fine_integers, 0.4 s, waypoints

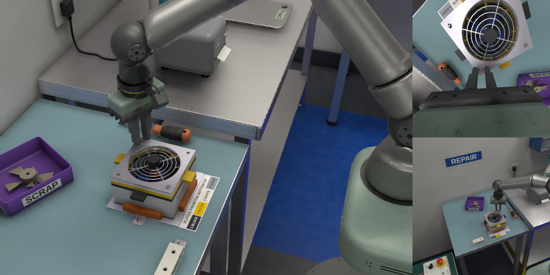R 582 166 895, 0 0 -100, 47 88 0, 16. Base. Camera 191 894 1586, 24 -72 -65, -95 -32 0
58179,16615,89540,7670,30433,-33,1610,0,0,0

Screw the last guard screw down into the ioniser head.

58201,16570,89506,12066,28984,-42,10,0,-1,-1
